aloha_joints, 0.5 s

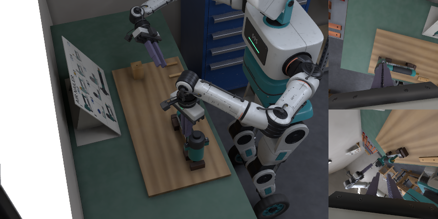R joints 87 48 -89 75 -20 72 52, 510 -99 252, -15 94 -31, -70 -32 -63, 26. L joints 105 43 -87 82 99 -105 -117, 514 264 242, 0 0 -100, 37 -93 0, 3. Torso joints 392. Base. Camera 817 1168 1487, -16 -63 -76, -96 27 -3
[1.837, 0.749, -1.518, 1.433, 1.735, -1.829, -2.049, 0.03, 1.510, 0.840, -1.549, 1.309, -0.356, 1.262, 0.908, 0.21, 0.392, 0.000, 0.000, 0.000]

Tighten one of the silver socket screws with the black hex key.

[1.839, 0.743, -1.500, 1.425, 1.733, -1.849, -2.454, 0.03, 1.510, 0.842, -1.549, 1.311, -0.356, 1.262, 0.908, 0.21, 0.392, 0.000, 0.000, 0.000]
